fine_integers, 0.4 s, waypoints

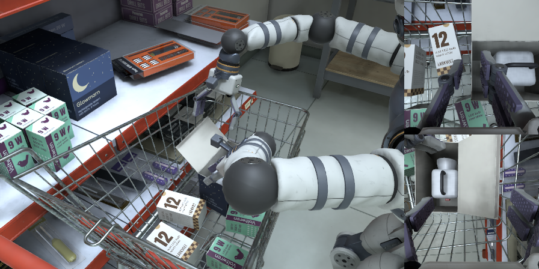R 528 -7 287, 8 30 -95, 99 -12 4, 106. L 467 126 205, 58 -16 -80, -13 -99 10, 27. Camera 144 797 939, 37 -69 -62, -89 -47 0
52822,-731,28699,-21926,-19607,-3915,10599,46666,12559,20493,28504,-1321,9352,2658

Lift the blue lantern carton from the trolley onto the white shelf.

53244,-398,24816,-22065,-19464,-3934,10600,47288,12020,17779,27670,-1346,11301,0
